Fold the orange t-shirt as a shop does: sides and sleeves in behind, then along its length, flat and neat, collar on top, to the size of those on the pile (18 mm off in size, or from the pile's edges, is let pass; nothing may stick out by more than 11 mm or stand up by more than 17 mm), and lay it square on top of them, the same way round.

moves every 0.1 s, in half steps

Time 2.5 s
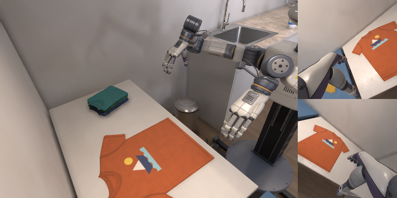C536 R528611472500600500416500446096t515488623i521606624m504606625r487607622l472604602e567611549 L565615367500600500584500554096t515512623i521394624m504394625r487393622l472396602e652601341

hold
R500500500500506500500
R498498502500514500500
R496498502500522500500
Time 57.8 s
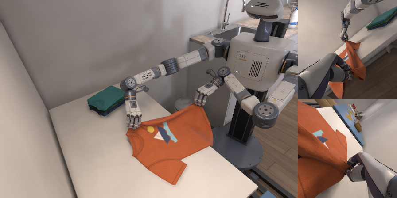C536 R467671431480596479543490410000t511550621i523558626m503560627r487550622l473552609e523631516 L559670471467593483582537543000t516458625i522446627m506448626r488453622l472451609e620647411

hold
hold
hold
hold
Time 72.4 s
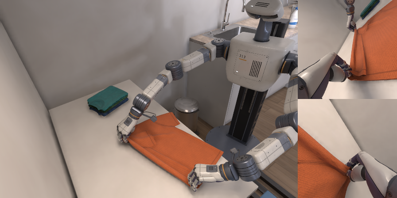C536 R455685420479597508436492424000t508550620i521552625m503562628r487550622l473551609e528630502 L532684355461592493588535468000t516457624i522445627m506448626r488453622l472451609e640645392

L500500498502500500500
L500500500
hold
hold
R500502500502500498500t509506498i499493497m502489495r500500499l500501500 Lt505464479i497524488m499510494r500499500l500498501
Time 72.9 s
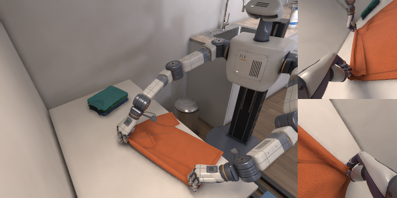C536 R455685420479597508436492424000t508550620i521552625m503562628r487550622l473551609e528630502 L532684355461592493588535469000t516457624i522445627m506448626r488453622l472451609e639644393

Rt508496502i499500499m501494496r500506500l499506500 Lt502482491i498509496m499502497r499492500l499493501
Rt508484504i499508500m501500497r501508500l499511500 Lt500504498i499497498m499492499r500488500l499487501
Rt507480504i499511500m501502497r501512500l500513500 Lt500513500i500489500m499490500r500486500l500488500
Rt509479505i499511501r501511499 Lt500516501i500491499m499490501r500489500
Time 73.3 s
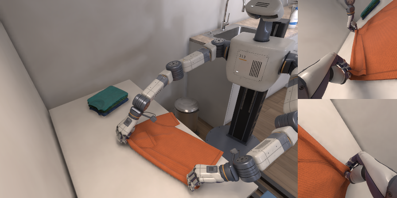C536 R455685420480598509436493424007t513538623i521559625m504562625r488558622l472561609e529630501 L532684355461592493588535469004t515460623i521441626m504441625r488442622l471440610e639644393

Rt503489502r500507500l501505500 Lr500494500l501494499
Rt501497500i500502500l500502500 Lt500504501i500500499m500498500
Rt499501500i500499500r499500500
R500498500t499499500i500502500m500503500r500503500l500504500 Lt500502500i500498500m500498500r500497500l500496500
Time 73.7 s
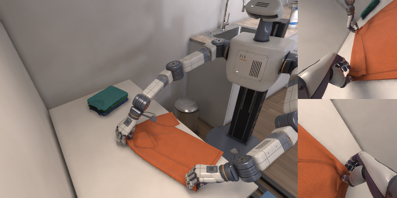C536 R455685420480598509436493424020t516529624i521565625m504564625r488565622l473566609e529630501 L532684355461592493588535469020t515471625i521436625m504436625r488436622l472434609e639644393

L500498500t500502500
R500496500t500495500i500505500m500505500r500505500l500506500 L500496500t500505500i500495500m500495500r500494500l500494500
R500496500m500504500
R500494500t500495500i500505500m500505500r500505500l500505500 L498494500t500505500i500495500m500495500r500495500l500495500
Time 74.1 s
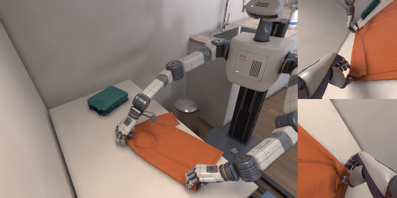C536 R455684420480598509436493424029t515525625i521569625m504569625r488569621l473572609e529630501 L532684355461592493588535469029t515475625i521431625m504431625r487430622l472429609e639644392

R500492500r500503500l500503500 L498490500
R500486500t500496500i500503500m500503500r500503500l500503500 L500484500t500503500i500497500m500497500r500497500l500497500
R500480500 L502482500
R500474500t500497500i500502500m500502500r500502500l500502500 L500476500t500502500i500498500m500498500r500498500l500498500
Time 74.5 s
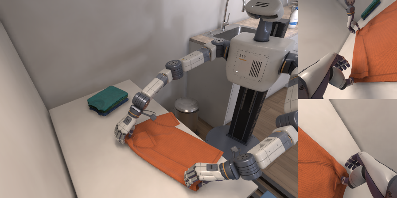C536 R455682420480598509436493424037t515521625i521573625m504573625r488573621l473575609e528629501 L532681355461592493588535469036t515479625i521428625m504427625r487427622l472425609e639643392

R498468500 L500470500t500502500
R498474500 L500474500e503482488
R500486500 L500486500e504486492
Le500496498
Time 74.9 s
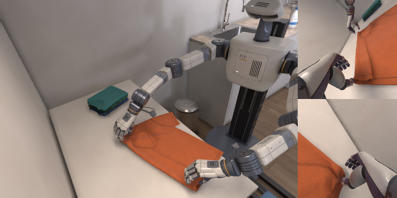C536 R455677420480598509436493424039t515519625i521574625m504574625r488574621l473577609e528627502 L532676355461592493588535469039t515480625i521426625m504426625r487426622l472424609e640640390

hold
hold
hold
hold
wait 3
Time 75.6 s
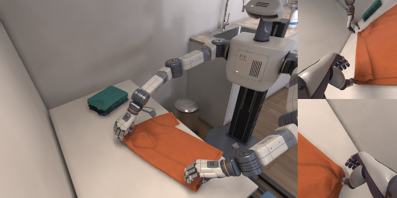C536 R455677420480598509436493424040t515519625i521574625m504574625r488574621l473577609e528627502 L532676355461592493588535469039t515480625i521426625m504426625r487426622l472424609e640641390

L504486502500498498500
L508472506502496498500
L512460507502494498500
L514456509504492498500
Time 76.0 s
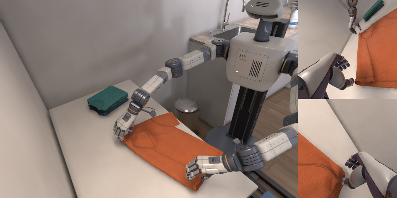C536 R455677420480598509436493424040t515519625i521574625m504574625r488574621l473577609e528627502 L534670356463592493590534472039t515480625i521426625m504426625r487426622l472424609e644640388

L519448513504490498500
L523446517504490498500
L527442521506490498500
L529440523506488496500
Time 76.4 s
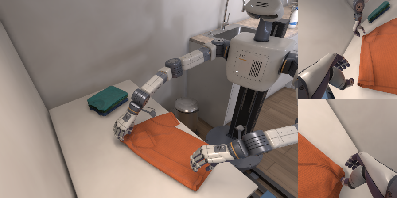C536 R455677420480598509436493424040t515519625i521574625m504574625r488574621l473577609e528627502 L539659360465593493592534480039t515480625i521426625m504426625r487426622l472424609e652637383

L533440526506488496500
L537440530506486496500e549468478
L544446532506486496500
L548448534506486496500
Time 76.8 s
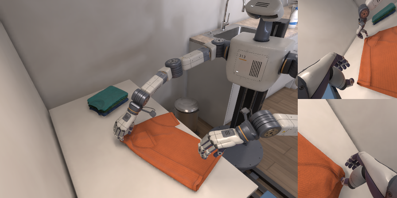C536 R455677420480598508436493424040t515519625i521574625m504574625r488574621l473577609e528627502 L547647366468594493594531490039t515480625i521426625m504426625r487426622l472424609e662631379

R500500500 L552456538508488496500
L554460540508488496500
L554468540506488496500
L554472540506488496500
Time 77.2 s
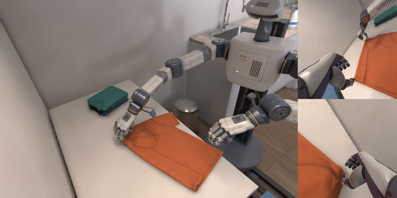C536 R455677420480598508436493424040t515519625i521574625m504574625r488574621l473577609e528627502 L558640375471596494596529500039t515480625i521426625m504426625r487426622l472424609e672628377

L552480540506488496500
L550484538506488498500
L546490534504490498500e540488496
L541494528504492496500e534490498
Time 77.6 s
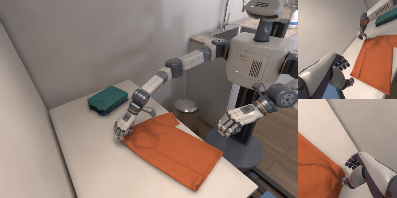C536 R455677420480598509436493424040t515519625i521574625m504574625r488574621l473577609e528627502 L568637382473596495596527509039t515480625i521426625m504426625r487426622l472424609e681626376

L535496524504494496500e530490499
L529500521504494498500
L517502513
hold
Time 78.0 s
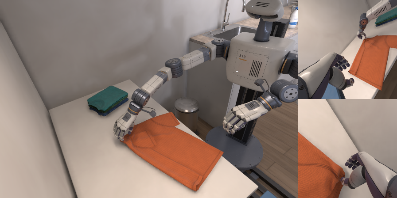C536 R455677420480598509436493424040t515519625i521574625m504574625r488574621l473577609e528627502 L573636386474597496596526513039t515480625i521426625m504426625r487426622l472424609e686624376

hold
hold
hold
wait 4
R502500500498500500500t500498500i500502500m500503500r500503500l500502500
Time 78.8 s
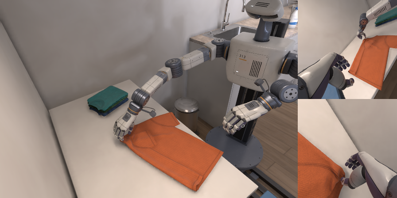C536 R455677420480598508436493424040t515519625i521574625m504574625r488574621l473577609e528627502 L573637386474597496596526513039t515480625i521426625m504426625r487426622l472424609e685624376

R506500502498504498500
R508500506498506496500t500495500i500505500m500504500r500505500l500504500
R510500504498508496500m500503500r500503500
R510502506496508494500
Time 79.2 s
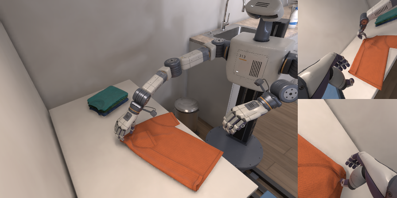C536 R457677420482598507432493427049t515515625i521579625m504579625r488579621l473581609e526627504 L573636386474597496596526513039t515480625i521426625m504426625r487426622l472424609e685624376

R512502503496508494500t500497500i500503500m500503500r500503500l500504500
R510502506498508494500
R510502504498508496500
R510502504496508496500t500496500i500503500m500503500r500503500l500503500
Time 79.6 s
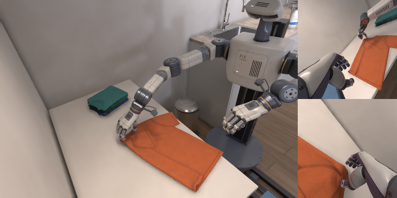C536 R459677421486599506428494431053t515513625i521581625m504581625r487582621l473585609e525627507 L573637386474597496596526513039t515480625i521426625m504426625r487426622l472424609e685624376

R510504504496508494500m500503500r500503500
R510506504498508494500
R510506504498508494500
R508506504496506494500t501497500i500503500m500503500r500503500l500502500
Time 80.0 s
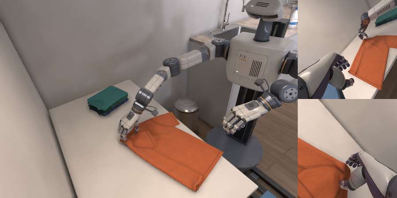C536 R462678422490599504424495435059t514509625i521584625m504584625r487584621l473587609e525628508 L573637386474597496596526513039t515480625i521426625m504426625r487426622l472424609e685624376

R506506504496506494500
R506508504496508496500e496496506
R506510502498508496500t500497500i500503500m500503500r500503500l500502499e498496502
R504510502498508494500
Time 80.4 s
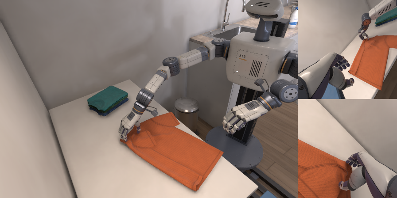C536 R463680423494600502420496440066t515506625i521587626m504587625r487588622l473590609e524628510 L573637386474597496596526513039t515480625i521426625m504426625r487426622l472424609e685624376

R504512500496508494500
R502510500496508494500t500497500i500504500m500504500r500503500l500503499
R502512502498508494500i500503500m500503500r500503500
R502510502498508496500
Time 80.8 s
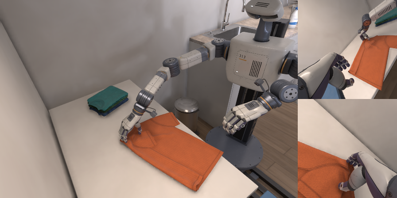C536 R464682423498600500417499445073t515503625i521591626m504591625r487591622l473593608e524629509 L573636386474597496596526513039t515480625i521426625m504426625r487426622l472424609e685624376

R500512500498504498500
R500512500
R500512500
R500510500
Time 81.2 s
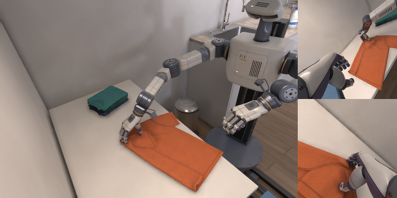C536 R464685423499600499416498445073t515503625i521591626m504591625r487592622l473593608e525630509 L573636386474597496596526513039t515480625i521426625m504426625r487426622l472424609e685624376

R500510500
R500510500
R500512500
R498512500
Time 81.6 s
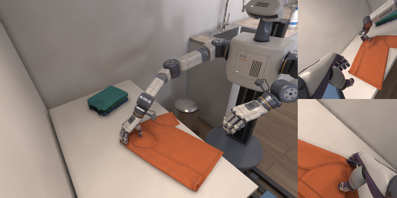C536 R464687423499600499416498445073t515503625i521591626m504591625r487592622l473593608e525631509 L573636386474597496596526513039t515480625i521426625m504426625r487426622l472424609e685624376

hold
hold
hold
R502502502t500497499i500502500m500502500r500502500l500502499
R504502502t500495499i500504500m500505500r500504500l500503499
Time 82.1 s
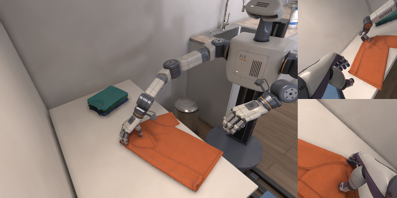C536 R464687423499600499416498445074t515502625i521592626m504592625r487592622l473593608e525632509 L573636386474597496596526513039t515480625i521426625m504426625r487426622l472424609e685624376

R504502504t500494499m500505500
R504502504t500493500i500504500m500506500r500504500l500503499
Rm501505500
R504502502t500496500i500504500m501506500r500503500l500503499
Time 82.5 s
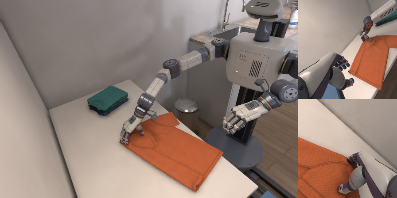C536 R464688423498600499416498445088t515494624i521597626m504598625r487597622l472597606e525632510 L573636386474597496596526513039t515480625i521426625m504426625r487426622l472424609e685624376

R504502502i500502500
R504502502m500503500
Rr500501500
Rt500500501m499500500
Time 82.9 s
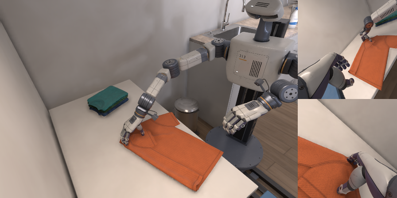C536 R465688424498600499416498445092t515493624i521599626m504602625r487599622l473598606e524632511 L573636386474597496596526513039t515480625i521426625m504426625r487426622l472424609e685624376

Rm500499500
Rt500503501m500501500r500497500l500499501
Rt500509502i500496501m500498501r500496500
Rt500508501i500497501m500498500r500497500
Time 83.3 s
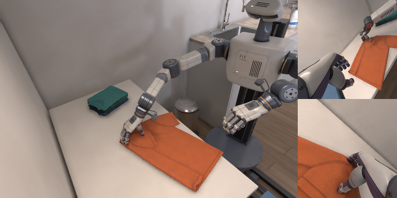C536 R465688424499600499416498445090t515495625i521598626m504602625r487597622l473597606e524632511 L573636386474597496596526513039t515480625i521426625m504426625r487426622l472424609e685624376

R502502502t500503500i500499500r500501500l499502499
Rt500494499i500505500m500501500r500506500l499505498
R502504502t500492499i500506499m500502500r500507500l499505498
R504502502t501490498i500506499m500505500r500507500l500505498
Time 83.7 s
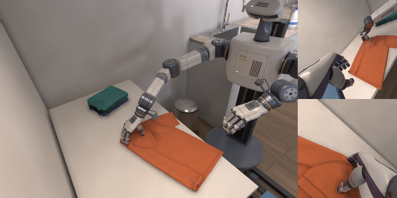C536 R466688424499600499416498445092t515494625i521601625m504601625r487602622l472601604e524632512 L573636386474597496596526513039t515480625i521426625m504426625r487426622l472424609e685624376

R504502504t501493498
Rt501492497i500503499m500506500r500503500l500503498
R502502502t500494498r500502500l500502499
Rm499504500
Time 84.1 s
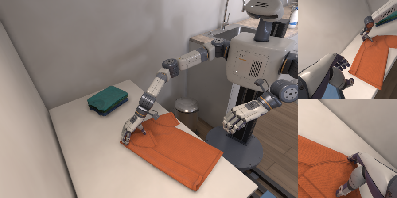C536 R466688425499600499416498445096t516486622i521605624m504608625r487606622l472604602e524632513 L573636386474597496596526513039t515480625i521426625m504426625r487426622l472424609e685624376

Rt500499500
Rt500503501m500501500
Rm500499499
Rt500503501
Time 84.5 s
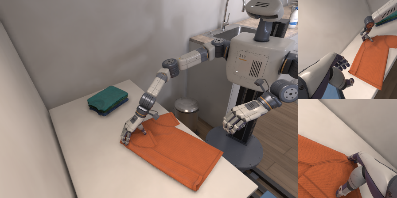C536 R466688425499600499416498445096t515486622i521606624m504609625r487607622l472605602e524632513 L573636386474597496596526513039t515480625i521426625m504426625r487426622l472424609e685624376

Rm500498500
hold
Rt500503501i500499501m500497501r500498500l500499501
R502494500m500497500
R504488500t500505501i500497501m500495500r500496500l500498501
R504482498t500510502i500495501m500498500r500494500l500495503
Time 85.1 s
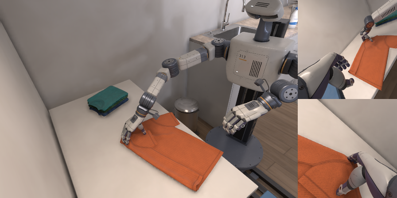C536 R467687425499600499416498445096t515490624i521604625m504605625r487604622l472603603e523632514 L573637386474597496596526513039t515480625i521426625m504426625r487426622l472424609e685624376

R504478498t500516503i500492503m500497501r500494500
R504476498t500522502i500489502m500495501r500495500l500496502
R504476498t499497499i500499499m500495500r500499500l500499500
R504480498t500498500i500501500m500499500r500498500l500499501
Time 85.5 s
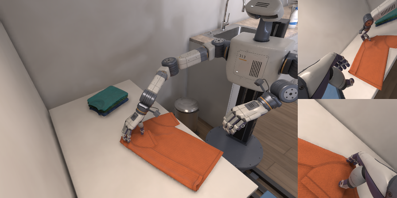C536 R468682424499600499416498445074t515508626i521594627m504599626r487598622l472598606e523630514 L573636386474597496596526513039t515480625i521426625m504426625r487426622l472424609e685624376

R502484500t500487498i500505498m500499499r500501500l500501500
R502490500l501500500
Rt500495499i500501499m500499500l500501500
hold
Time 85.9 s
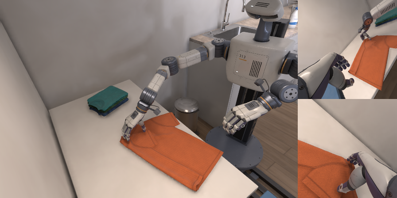C536 R468680424499600499416498445088t515496625i521598625m504598625r487599622l473597606e523629514 L573636386474597496596526513039t515480625i521426625m504426625r487426622l472424609e685624376

hold
hold
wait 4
R500500496t500503501i500497501r500498500l500498501
R502500494500498500500t500513502i500492501m500497500r500495500l500496502
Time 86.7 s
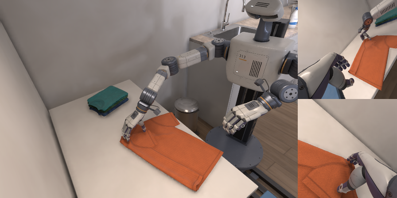C536 R468680424499600499416498445088t515496625i521598625m504599625r487599622l472599605e523629514 L573636386474597496596526513039t515480625i521426625m504426625r487426622l472424609e685624376

R504500490500494500500t500504500i500495500m500495500l500498501
R503500488500494500500t500500499r500495500l500497501
R503502486500492500500t500496499i500499500m500495500l500497501
R505504484500492500500t500500499i500496500m500495500r500496500l500496502
